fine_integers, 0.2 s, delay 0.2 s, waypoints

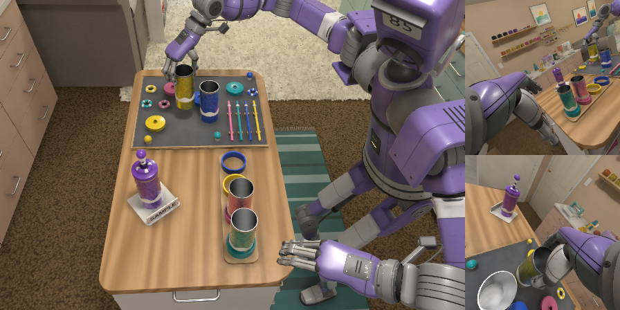R 537 -333 182, 0 1 -100, 92 40 0, 55, tips 15 10 124, 24 79 126, 6 80 125, -10 42 56. L 382 320 222, 21 -36 -91, -80 47 -37, 96, tips 15 12 123, 21 -106 124, 4 -106 125, -13 -107 122. Base. Camera 622 542 849, -18 -62 -76, -97 23 5
53730,-33255,18231,-17188,-26254,-75,5469,1498,971,12433,2393,7917,12556,614,7964,12542,-1011,4217,5597,38173,32041,22220,-14669,26842,-6736,9600,1504,1199,12308,2111,-10568,12423,399,-10622,12529,-1256,-10690,12154,0,0,0

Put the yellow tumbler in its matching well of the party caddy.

53416,-32115,27117,-17158,-26245,-109,4059,1617,3198,12145,2265,6703,12408,601,6832,12302,-1009,4221,5589,38186,32057,22194,-14725,26796,-6722,9600,1502,1198,12309,2111,-10564,12424,399,-10618,12530,-1256,-10691,12154,-47,3,2
